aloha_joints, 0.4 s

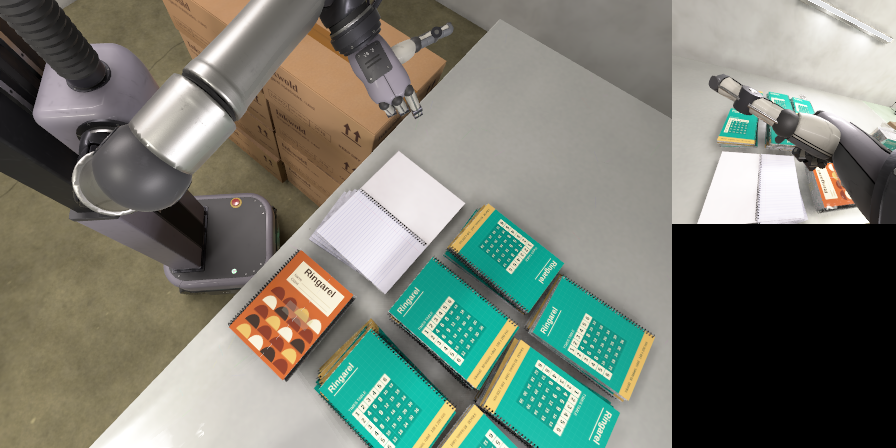R joints 143 26 64 84 88 98 -51, 556 -125 1172, 49 9 -87, 25 -97 4, 25, tips 99 7 51, 17 57 105, 4 32 55, -8 31 49. Torso joints 681. Camera 416 -447 1575, 5 33 -94, 100 -7 3
[2.504, 0.453, 1.122, 1.473, 1.530, 1.704, -0.896, 0.31, 0.099, 0.007, 0.051, 0.017, 0.057, 0.105, 0.004, 0.032, 0.055, -0.008, 0.031, 0.049, 0.681]

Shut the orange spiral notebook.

[2.141, 0.635, 1.314, 1.609, 1.199, 1.572, -1.162, 0.32, 0.099, 0.007, 0.051, 0.017, 0.057, 0.105, 0.004, 0.033, 0.054, -0.008, 0.031, 0.049, 0.681]
